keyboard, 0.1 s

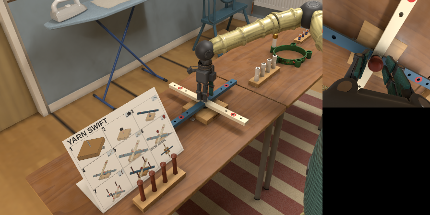R 134 862 1189, 0 100 0, 58 0 82, 45. Base. Camera 959, -5 61 79, 100 9 0

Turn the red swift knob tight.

> q3 x40
